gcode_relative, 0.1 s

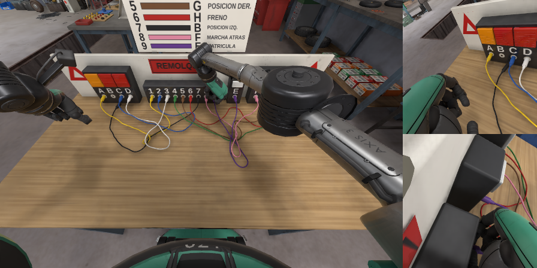R 645 -54 32, 19 23 -95, -13 -96 -26, 0, tips 13 37 105, 19 57 108, 6 45 63, -10 43 56, -22 42 51. L 432 350 141, 19 -16 -97, -64 -77 0, 13, tips 17 -27 106, 18 -67 108, 6 -44 74, -10 -41 66, -22 -39 59. Base. Head 0 46. Camera 124 -1 452, 62 0 -79, 0 -100 0

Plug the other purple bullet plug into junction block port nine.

T1 G91 G1 X-1.6 Y0.2 Z0.0 A0.0 B0.0 C0.0 S0.3
T2 G91 G1 X2.0 Y0.9 Z-1.7 A0.0 B-0.1 C1.5 S13.4
